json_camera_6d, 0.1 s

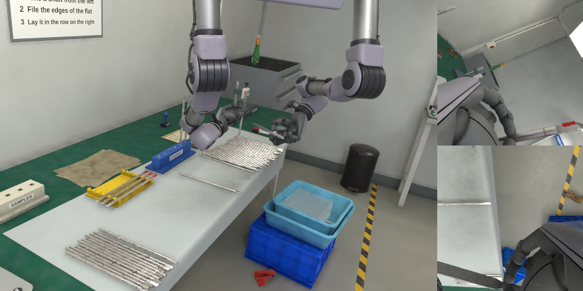R 176 -40 1220, -86 11 -50, 5 99 12, 0, tips 15 34 109, 21 52 110, 5 45 62, -12 43 55, -28 40 51. L 96 -135 1318, 93 -29 21, 32 38 -87, 0, tips 15 -37 108, 21 -53 109, 5 -45 63, -12 -43 56, -28 -40 51. Base. Camera 646, 11 -92 -38
{"right": {"position": [0.176, -0.040, 1.220], "rotation": [-0.508, -0.082, 0.857, 0.050, 0.991, 0.125], "gripper": 0.000, "thumb": [0.015, 0.034, 0.109], "index": [0.021, 0.052, 0.110], "middle": [0.005, 0.045, 0.062], "ring": [-0.012, 0.043, 0.055], "little": [-0.028, 0.040, 0.051]}, "left": {"position": [0.096, -0.135, 1.318], "rotation": [-0.174, -0.877, -0.448, 0.317, 0.381, -0.868], "gripper": 0.000, "thumb": [0.015, -0.037, 0.108], "index": [0.021, -0.053, 0.109], "middle": [0.005, -0.045, 0.063], "ring": [-0.012, -0.043, 0.056], "little": [-0.028, -0.040, 0.051]}, "base": [0.000, 0.000, 0.000]}

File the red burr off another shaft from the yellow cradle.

{"right": {"position": [0.176, -0.039, 1.220], "rotation": [-0.509, -0.084, 0.857, 0.050, 0.991, 0.126], "gripper": 0.000, "thumb": [0.019, 0.046, 0.103], "index": [0.020, 0.041, 0.102], "middle": [0.005, 0.045, 0.062], "ring": [-0.012, 0.043, 0.055], "little": [-0.028, 0.040, 0.051]}, "left": {"position": [0.096, -0.135, 1.318], "rotation": [-0.173, -0.877, -0.449, 0.317, 0.382, -0.868], "gripper": 0.000, "thumb": [0.017, -0.046, 0.105], "index": [0.020, -0.044, 0.103], "middle": [0.005, -0.045, 0.063], "ring": [-0.012, -0.043, 0.056], "little": [-0.028, -0.040, 0.051]}, "base": [0.000, 0.000, 0.000]}
